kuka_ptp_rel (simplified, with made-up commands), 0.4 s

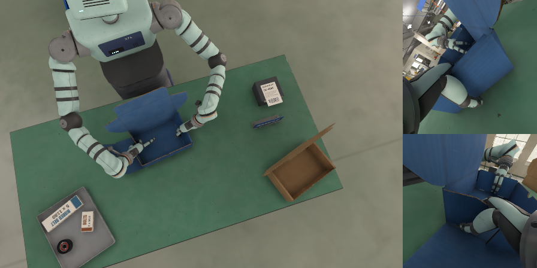R joints 64 34 -43 60 146 -116 -12, 491 -115 17, -54 3 -84, -4 100 6, 39, tips 16 29 105, 21 40 101, 4 123 91. L joints 47 40 -28 91 110 -86 -22, 522 120 22, 2 -14 -99, -12 98 -14, 44, tips 13 -11 105, 18 -68 106, 4 -67 105. Torso joints 194. Base. Camera 856 76 1259, -23 9 -97, 37 93 0

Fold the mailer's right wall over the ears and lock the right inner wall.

R: PTP_REL {A1 0.50, A2 0.20, A3 -0.79, A4 0.21, A5 -0.83, A6 -0.22, A7 0.90}
R: GRIP(23.8)
L: GRIP(42.9)
